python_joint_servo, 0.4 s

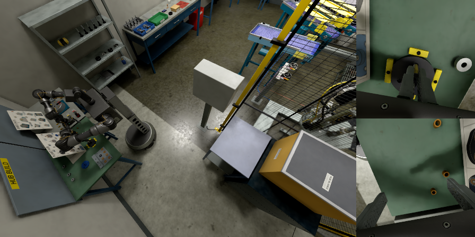R joints 115 37 -125 126 -64 6 80, 436 -270 976, 0 0 -100, 100 6 0, 110. L joints 101 -8 -115 95 -63 8 107, 446 -35 912, 0 0 -100, -100 -7 0, 8. Torso joints 757. Base. Camera -126 1110 2245, -25 -35 -90, -69 72 -9
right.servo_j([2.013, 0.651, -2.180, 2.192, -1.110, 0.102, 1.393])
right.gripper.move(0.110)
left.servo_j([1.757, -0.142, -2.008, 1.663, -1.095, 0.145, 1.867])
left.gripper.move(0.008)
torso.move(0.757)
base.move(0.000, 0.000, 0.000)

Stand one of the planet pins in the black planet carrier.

right.servo_j([2.013, 0.651, -2.180, 2.191, -1.109, 0.102, 1.391])
left.servo_j([1.728, -0.147, -2.025, 1.645, -1.085, 0.122, 1.855])
left.gripper.move(0.000)
